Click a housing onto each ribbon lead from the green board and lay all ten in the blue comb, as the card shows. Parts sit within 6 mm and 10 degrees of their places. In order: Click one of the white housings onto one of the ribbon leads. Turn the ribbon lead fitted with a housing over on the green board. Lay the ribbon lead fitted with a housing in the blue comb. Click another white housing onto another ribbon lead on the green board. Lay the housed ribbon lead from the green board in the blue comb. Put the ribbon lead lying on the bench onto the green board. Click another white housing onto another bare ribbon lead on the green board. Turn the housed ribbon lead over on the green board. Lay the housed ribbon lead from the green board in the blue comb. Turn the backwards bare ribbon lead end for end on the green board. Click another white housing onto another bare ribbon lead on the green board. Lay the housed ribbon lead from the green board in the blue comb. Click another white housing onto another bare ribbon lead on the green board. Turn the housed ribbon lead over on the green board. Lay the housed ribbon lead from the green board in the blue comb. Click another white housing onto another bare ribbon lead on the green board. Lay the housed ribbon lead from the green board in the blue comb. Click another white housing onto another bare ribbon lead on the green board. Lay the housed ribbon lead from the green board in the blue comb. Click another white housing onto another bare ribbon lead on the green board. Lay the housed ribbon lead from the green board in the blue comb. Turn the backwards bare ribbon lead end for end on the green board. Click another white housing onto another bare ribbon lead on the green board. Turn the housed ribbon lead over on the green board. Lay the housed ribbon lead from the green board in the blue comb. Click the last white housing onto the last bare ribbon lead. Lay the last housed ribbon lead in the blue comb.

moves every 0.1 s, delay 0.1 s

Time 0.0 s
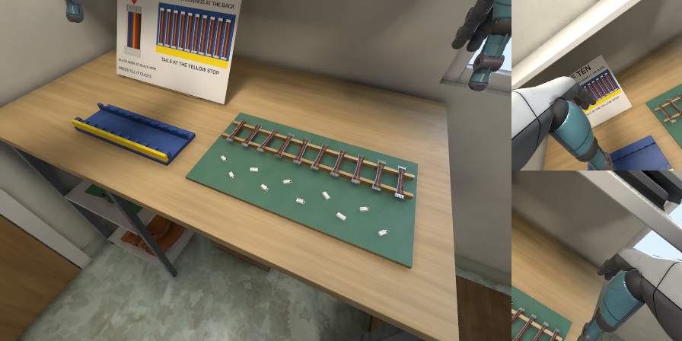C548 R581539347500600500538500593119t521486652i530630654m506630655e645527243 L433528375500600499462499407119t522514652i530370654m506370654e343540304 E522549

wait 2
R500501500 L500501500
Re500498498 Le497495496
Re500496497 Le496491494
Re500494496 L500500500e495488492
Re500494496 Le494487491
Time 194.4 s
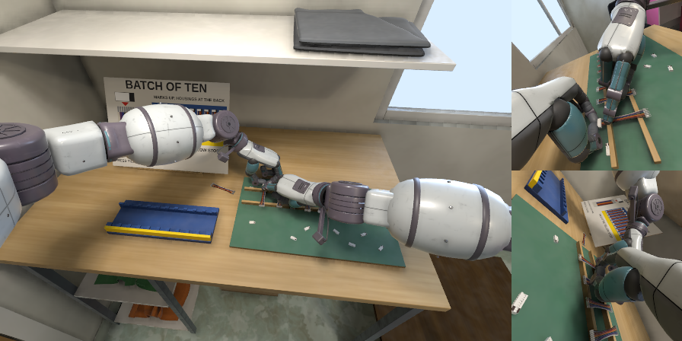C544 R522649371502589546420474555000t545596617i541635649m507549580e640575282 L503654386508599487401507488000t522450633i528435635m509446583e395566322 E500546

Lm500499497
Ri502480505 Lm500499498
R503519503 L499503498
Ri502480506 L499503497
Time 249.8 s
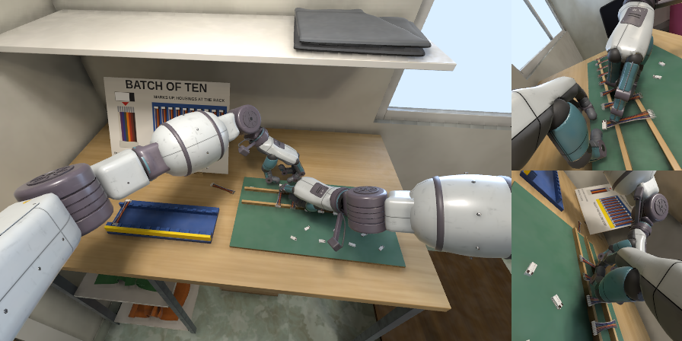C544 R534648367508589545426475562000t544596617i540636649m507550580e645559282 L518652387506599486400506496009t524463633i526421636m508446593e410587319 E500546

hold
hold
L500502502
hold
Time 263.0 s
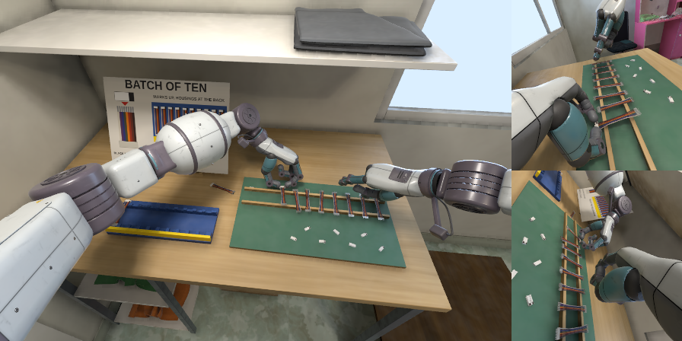C544 R577630361510590542420482557000t544596617i540636649m507550580e663536249 L516649380506593464400504494003t524460634i527428636m509445580e413587319 E500546

L459474494m500499498e457487492
L447476492502501499500e450489487
L443481491503502499500e450491482
L440486490503502500500e451492479
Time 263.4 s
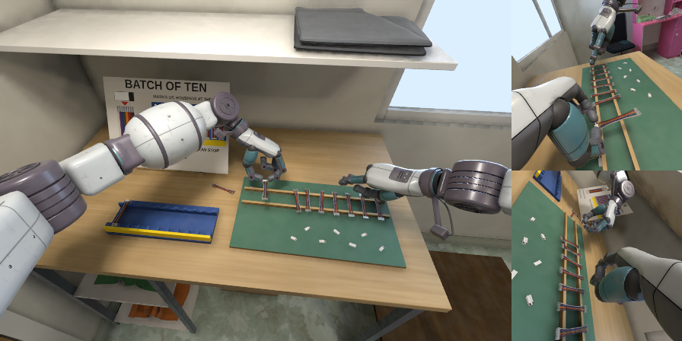C544 R577630361510590543420482557000t544596617i540636649m507550580e663536248 L497639377506594468400505495003t524460634i527428636m509445579e394582314 E500546

L439489490503502500500e453492477
L439493490502502500500e455493476
L439494490502502500500e458493475
L438496490502502500500e461493473
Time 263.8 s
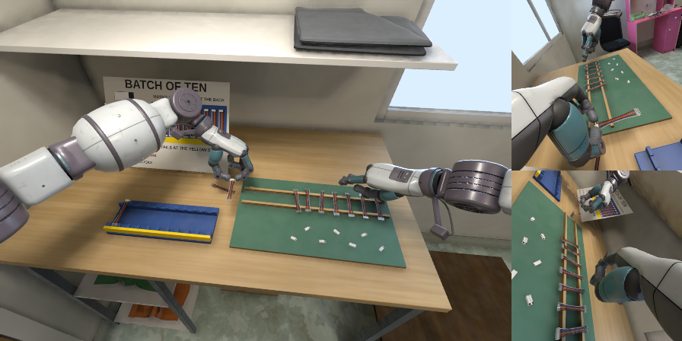C544 R577630360510590542420482557000t544596617i540636649m507550580e663536248 L472635373506596472400505498003t524460634i527428636m509445579e375579304 E500546

L438497490503502500500e463492472
L439498490503502500500e465492472
L439501490503502500500e467492472
L439501490503502500500e470491472
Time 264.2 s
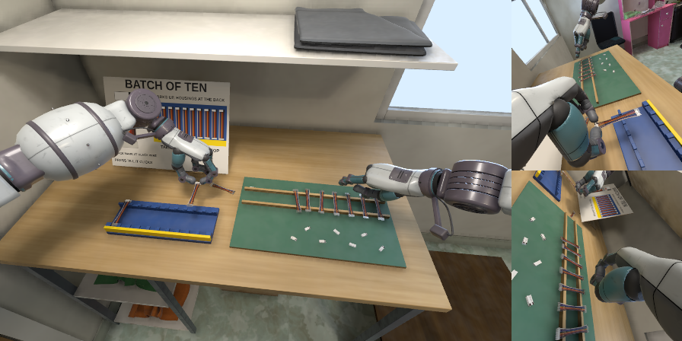C544 R577630360510590542420482557000t544596617i540636649m507550580e663536248 L447634369505597477400506500003t524460634i527428636m509445578e360576292 E500546

L439503490503502500500e472491472
L440505490503502500500e475492473
L440508490502502500500e478494474
L442510491502502500500e481494476
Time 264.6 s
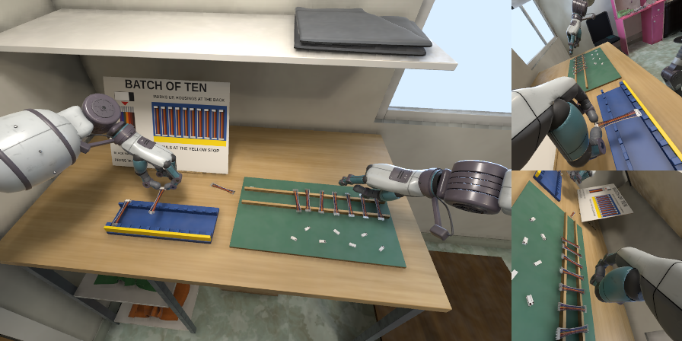C544 R577630361510590543420482557000t544596617i540636649m507550580e663536249 L422637366505598482400506503003t524460634i527428636m509445578e349573280 E500546

L449514492e486496481
L465517495
L481514498
L493509499
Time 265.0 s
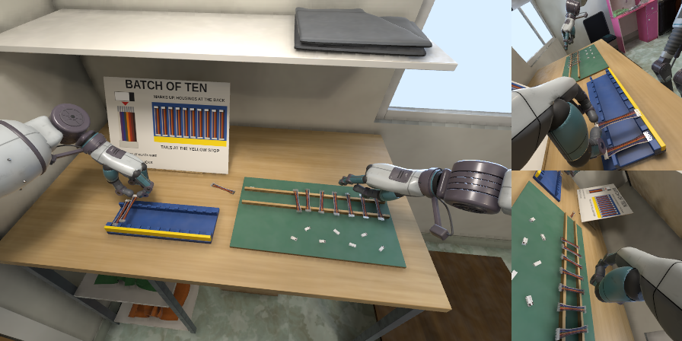C544 R577630361510590543420482557000t544596617i540636649m507550580e663536249 L406642363506598483400506504003t524460634i527428636m509445578e345572275 E500546

hold
hold
hold
hold
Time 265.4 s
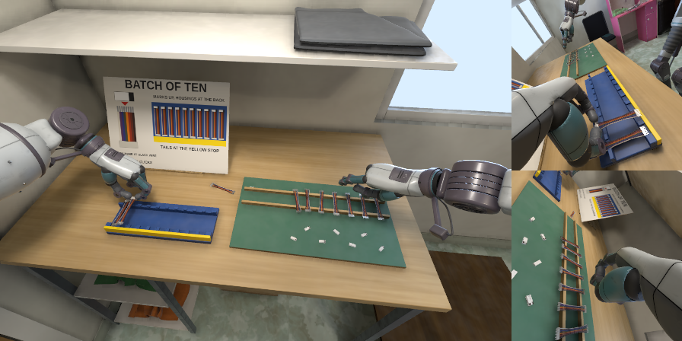C544 R577630361510590542420482557000t544596617i540636649m507550580e663536249 L406643363505598483400506505003t524460634i527428636m509445578e345572275 E500546

L501502501500499501500
L501504502500498503500
L501506503499498505500
L501507503499497506500
L501508502499498505500
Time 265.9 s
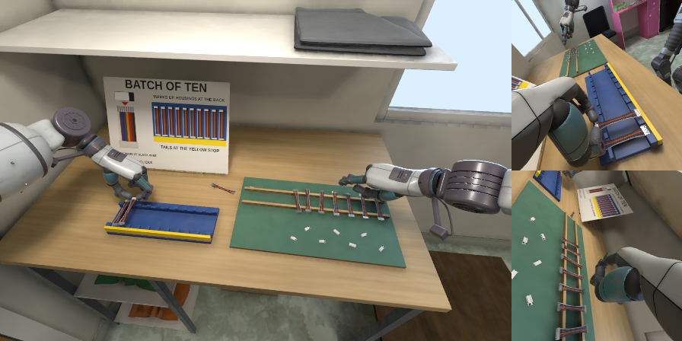C544 R577630361510590542420482557000t544596617i540636649m507550580e663536249 L406645364501598482400501502003t524460634i527428636m509445578e346573276 E500546

L500507501
Lt500493497
hold
L500500500
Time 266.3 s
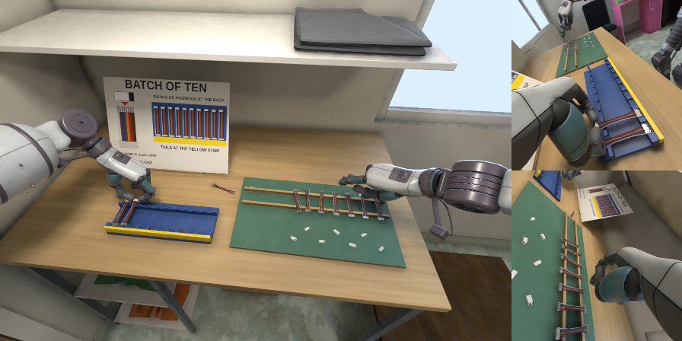C544 R577630361510590542420482557000t544596617i540636649m507550580e663536249 L406647364498598481400498501003t524460634i527428636m509445578e346573276 E500546

hold
hold
L500500500500499500500
L499500500500498500500
L499500501499498499500
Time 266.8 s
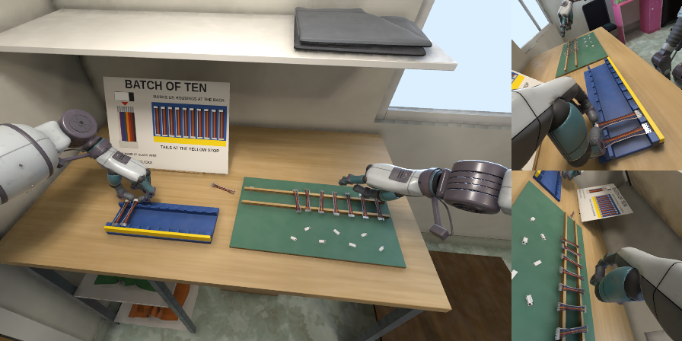C544 R577630361510590542420482557000t544596617i540636649m507550580e663536249 L406647364498598481400498500003t524459634i527428636m509445578e346573276 E500546

L499501501499498499500
L500501500
hold
hold
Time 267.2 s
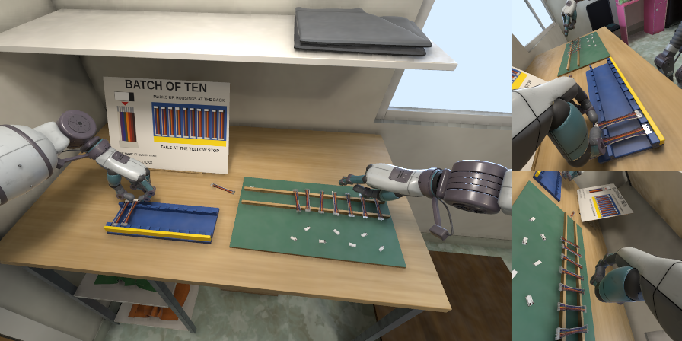C544 R577630361510590542420482557000t544596617i540636649m507550580e663536249 L405647364499598480400499498003t524459634i527428636m509445578e346573276 E500546

hold
L500500500499500500500
L500501500499499499500
L500502500
L500502500
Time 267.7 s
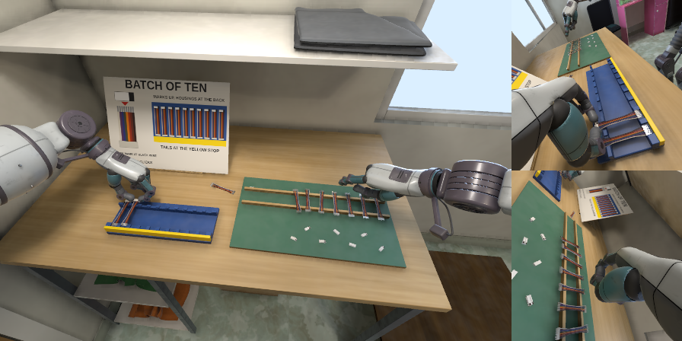C544 R577630361510590542420482557000t544596617i540636649m507550580e663536249 L405648364500598479400499497003t524459634i527428636m509445578e346574276 E500546

L500501500
hold
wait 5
L500499501
hold
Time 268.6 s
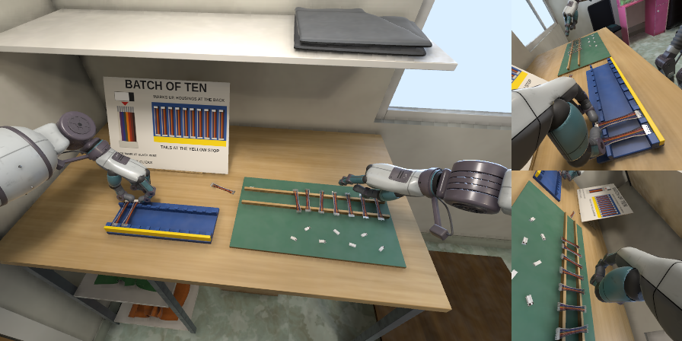C544 R577630361510590542420482557000t544596617i540636649m507550580e663536249 L405648364500598480400499497003t524459634i527428636m509445578e346574276 E500546

hold
hold
Lt500497499i500503499
Lt499500500i500501500
Lt500501500i500499500
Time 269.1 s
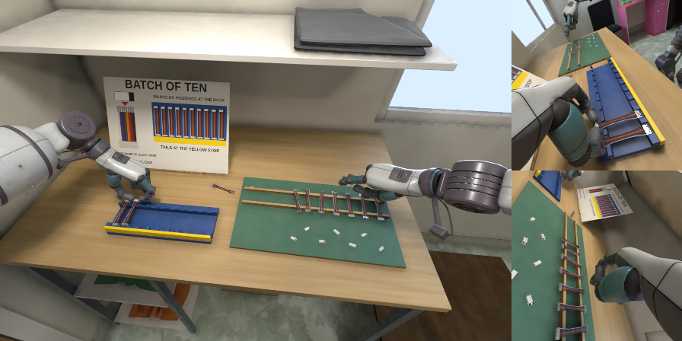C544 R577630361510590542420482557000t544596617i540636649m507550580e663536249 L405648364500598480400499497003t523459634i527428636m509445578e346574276 E500546

hold
Lt501502500i500498500
Lt500503500i499495500m500501506
Lt500502499i499496499m500502509
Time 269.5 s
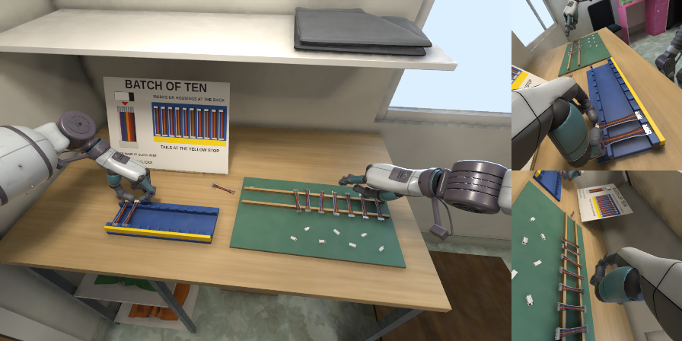C544 R577630361510590542420482557000t544596617i540636649m507550580e663536249 L405648364500598480400499497006t524461634i527425636m509445580e346574276 E500546

Lt500500499i500497499m500501511
Lt500499500m500500508
hold
Lm500499502
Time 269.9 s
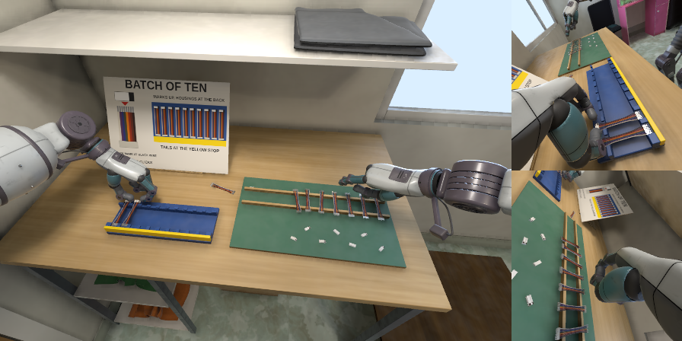C544 R577630361510590542420482557000t544596617i540636649m507550580e663536249 L405648364500598480400499497007t524461633i526422635m509446592e346574276 E500546

Lm500500501
L500499500m500500501
L500497500
L499494500
L500492499
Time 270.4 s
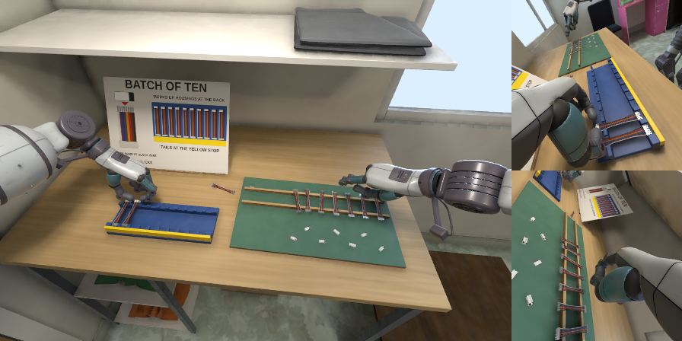C544 R577630361510590542420482557000t544596617i540636649m507550580e663536249 L405647364500598480400499497007t524461633i526422635m509446593e346573276 E500546

L500489499
L500487500
L500489500
L500495500
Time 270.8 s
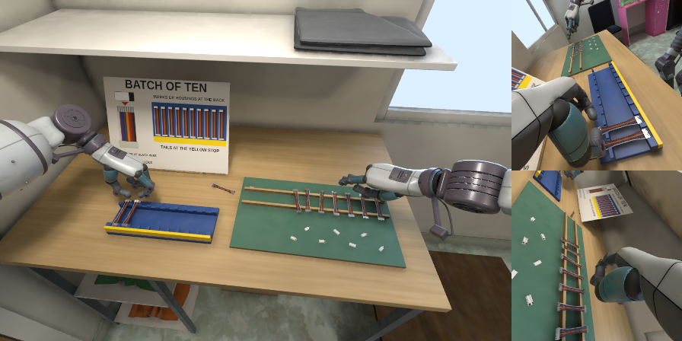C544 R577630361510590543420482557000t544596617i540636649m507550580e663536249 L405642364500598480400499497007t524461633i527422635m509446593e345572275 E500546

L500499500
hold
hold
L505495501500497500500e498495500
L512491503501493500500t501498499i500502499m500500499
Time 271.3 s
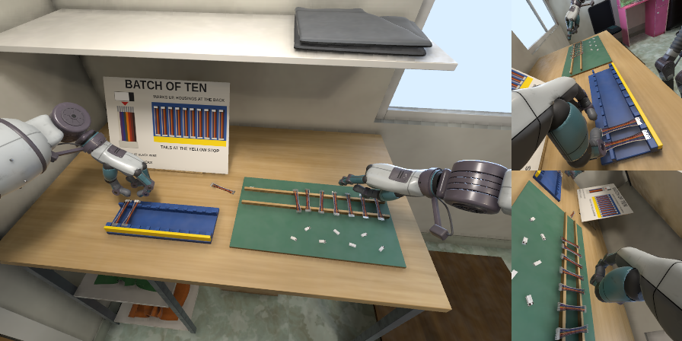C544 R577630361510590542420482557000t544596617i540636649m507550580e663536249 L405642364500598479400499497007t524461633i527422635m509446593e345571275 E500546

L525490506503486501500t500499500i500501500m500500501
L537493508504481501500
L545495510505477501500t500498499i500502499m500500499
L548498511506476501500t501495498i501505498m500501496e498499498
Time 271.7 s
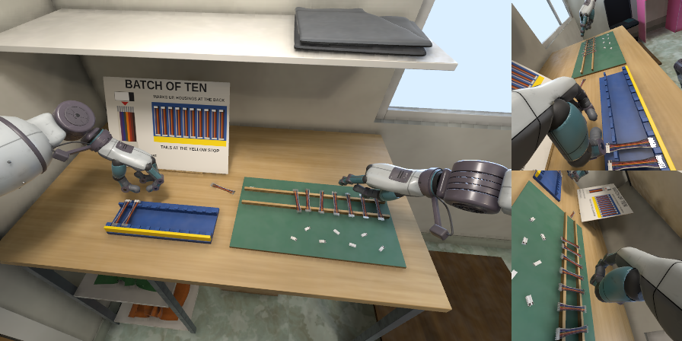C544 R577630361510590542420482557000t544596617i540636649m507550580e663536249 L417638367502599483403498476005t524460633i526423635m509446593e344570274 E500546

L550501511506475500500t500498500i500501500m499500500e500499501
L550503511506475500500i500500501m500500501
L550506511506475500500t500502501m500499502
L550508511507475501500t500501501
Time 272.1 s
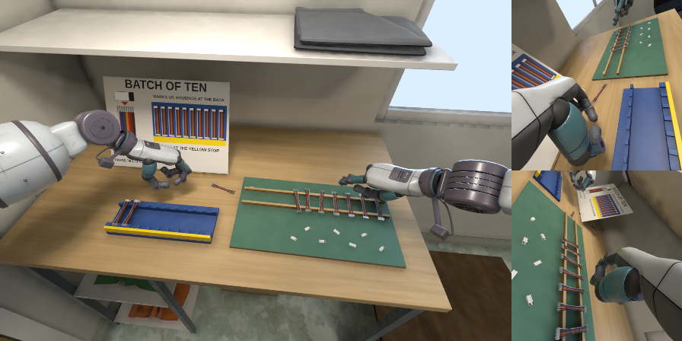C544 R577630361510590542420482557000t544596617i540636649m507550580e663536249 L437639372505599491417499444002t524458633i527425635m508446592e345571276 E500546

L550511511507475501500
L549513511507475501500
L546518511507475500500
L540520510507477500500
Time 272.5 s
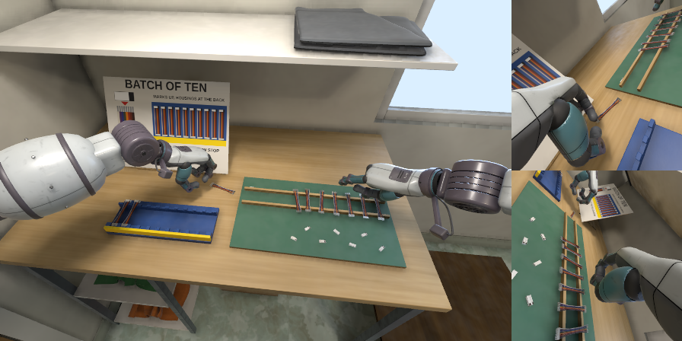C544 R577630361510590542420482557000t544596617i540636649m507550580e663536249 L457644377504600500441502419003t524459633i527425635m509446592e354580283 E500546

L527521506505483501500
L514517503504488501500
L504510501
L501504500
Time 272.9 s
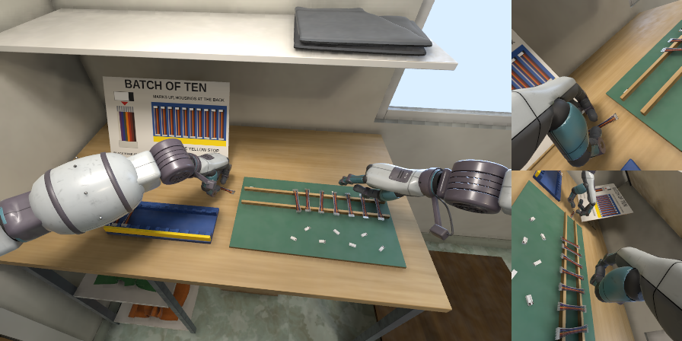C544 R577630361510590542420482557000t544596617i540636649m507550580e663536248 L466651379503600506461507408003t524459633i527425635m509446592e361590284 E500546

hold
hold
hold
hold
L501503505500497500500
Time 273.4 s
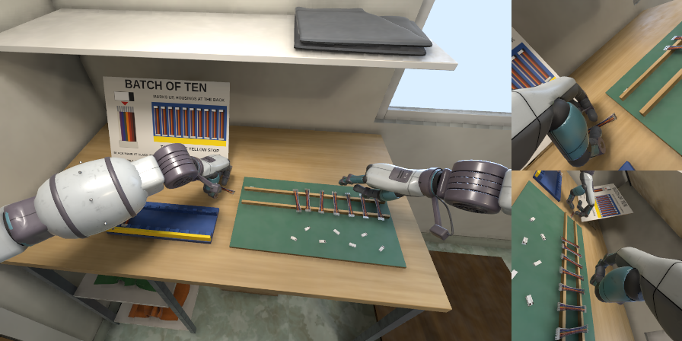C544 R577630361510590542420482557000t544596617i540636649m507550580e663536248 L466652380503600507461507408003t524459633i527425635m509446592e361590284 E500546

L501507509501495499500e506504504
L501509509
L500508505
L501507501
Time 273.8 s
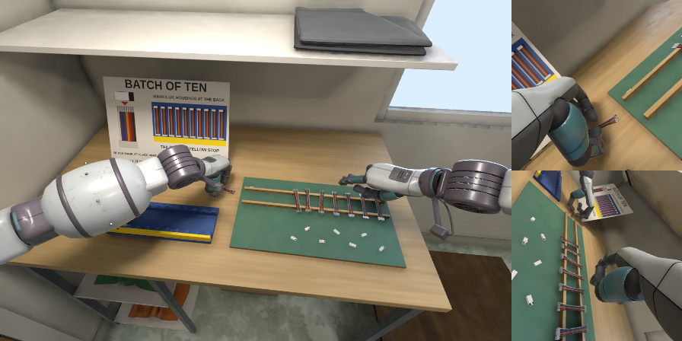C544 R577630360510590542420482557000t544596617i540636649m507550580e663536248 L467654383504600508465508407003t524459633i527425635m509446592e363592285 E500546

L500507500
L500504500
hold
hold
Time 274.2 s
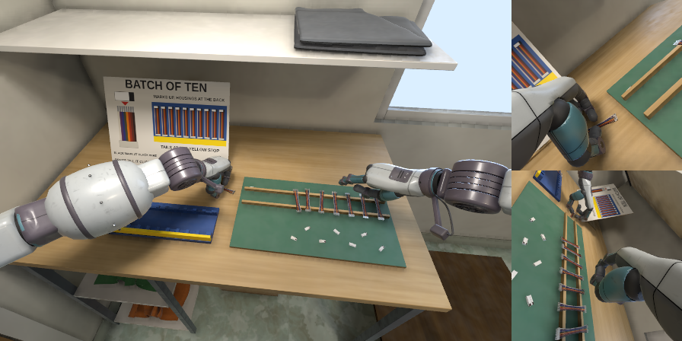C544 R577630361510590543420482557000t544596617i540636649m507550580e663536249 L467656383503600508465508407002t524458633i527425635m509446592e363592286 E500546

L500503500t500499501i500501500
R500500501 Lt500496501i500505501
hold
Lt500497501i501505500
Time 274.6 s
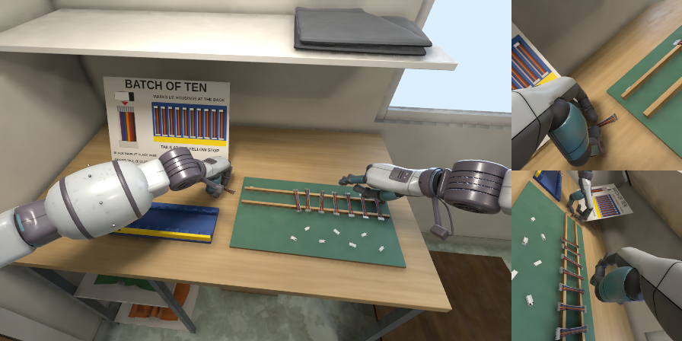C544 R577629361510590543420482557000t544596617i540636649m507550580e663536249 L467656383504600508465508407000t524456633i527428636m509446592e363592286 E500546

L500503500t500497500i501505500
Lt500501500i500501499
Lt500499499i500503498m500500498
Lt501497498i501504497m500501496
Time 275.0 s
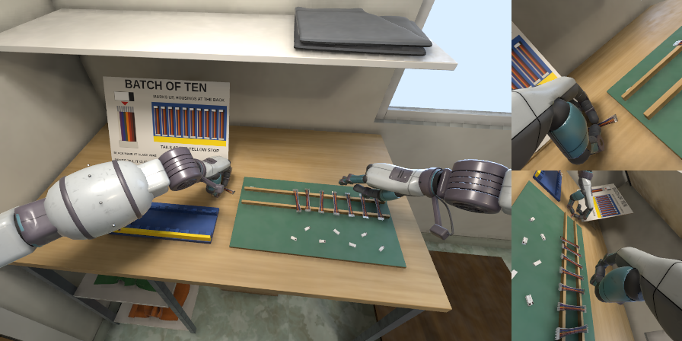C544 R577630361510590542420482557000t544596617i540636649m507550580e663536249 L467655383504600508465509407000t524455633i527430636m509446592e363592285 E500546

Li501504498
Lm500500496
Lm500500496
hold
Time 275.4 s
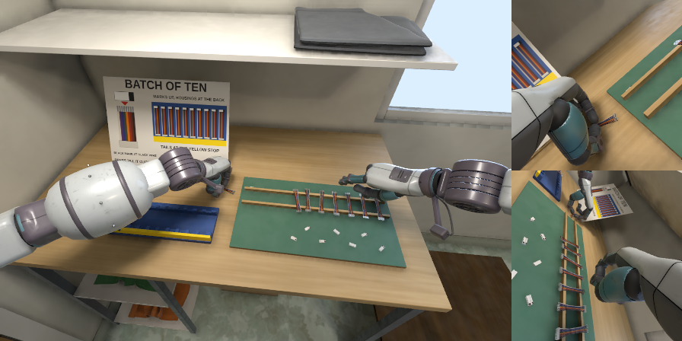C544 R577630361510590542420482557000t544596617i540636649m507550580e663536249 L467656383504600508465508407000t524455633i527430635m509446587e363592285 E500546

Lm500500496
hold
Lm500500496
hold
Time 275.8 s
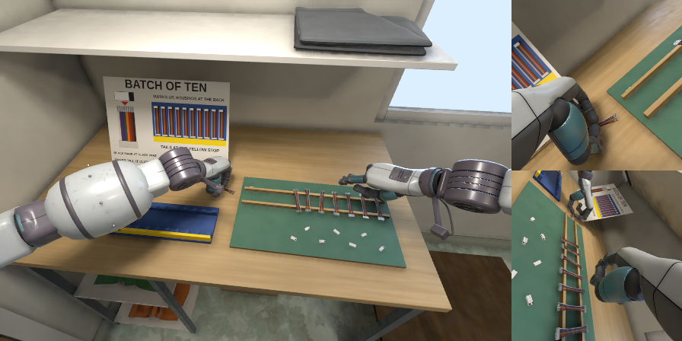C544 R577629361510590543420482557000t544596617i540636649m507550580e663536249 L467656383504600508465508407000t524455633i527430635m509446583e363592285 E500546

L500501499m500499497
L500496499
L500489500
L500483500m500499499
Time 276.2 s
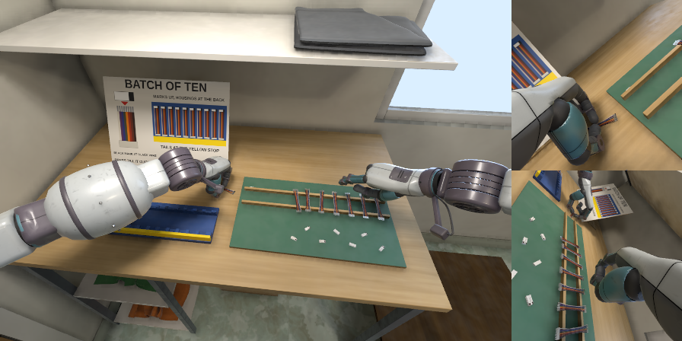C544 R577630361510590542420482557000t544596617i540636649m507550580e663536248 L467655382504600508465508407000t524455633i528430635m509445580e363592285 E500546

L501482499
L505484498
L510485498500498500500
L518488495500490500500
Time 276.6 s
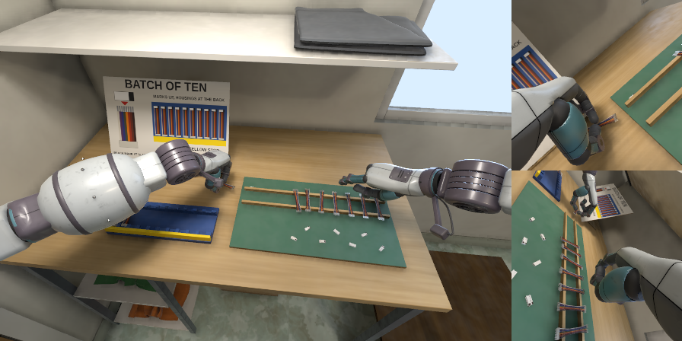C544 R577629361510590543420482557000t544596617i540636649m507550580e663536249 L468648382504600508465509407000t524455633i528430635m509444579e363590287 E500546

L523489493500482500500e524514513
L524492492500473500500e533520516
L522493494500468500500e541523519
L522497493500466501500e548527520
